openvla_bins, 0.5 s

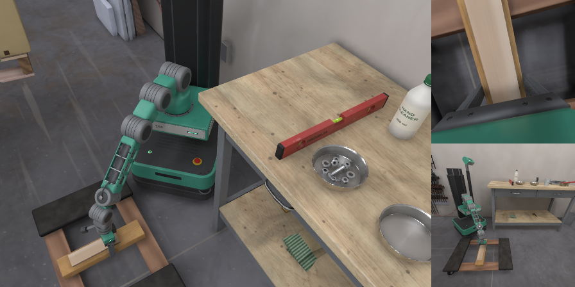R -492 467 1605, -11 70 71, -54 -64 55, 89. Camera 1669, 4 -67 -74

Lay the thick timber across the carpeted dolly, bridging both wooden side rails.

128 132 133 128 128 128 183
